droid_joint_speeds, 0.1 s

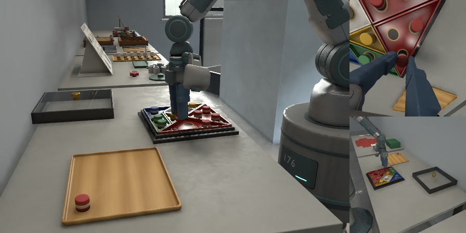R joints 26 24 117 7 42 -31, 456 -184 73, 0 9 -100, 0 100 9, 26. Torso joints 106. Base. Camera 854 653 394, -38 -86 -33, -91 41 0

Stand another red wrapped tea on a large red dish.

[-0.01, 0.03, 0.03, 0.01, -0.06, 0.00, 0.78, 0.000, 0.000, 0.000, 0.00]
